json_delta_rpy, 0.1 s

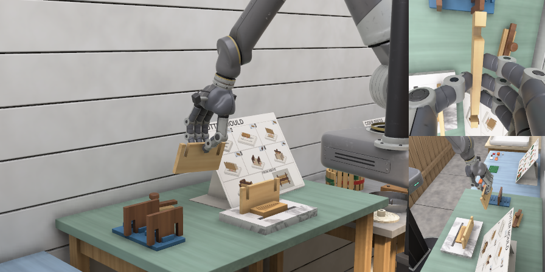R 521 253 246, 29 16 -94, 93 17 32, 6, tips 0 -16 175, 30 13 178, 0 13 178, -30 13 177. Base. Camera -771 1083 533, 83 -53 -17, -54 -84 0

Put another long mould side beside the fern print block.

{"arm": {"position": {"x": -9.5, "y": -23.3, "z": -3.3}, "rotation": {"roll": -1.3, "pitch": 2.0, "yaw": -0.1}, "grip": 0.00}}
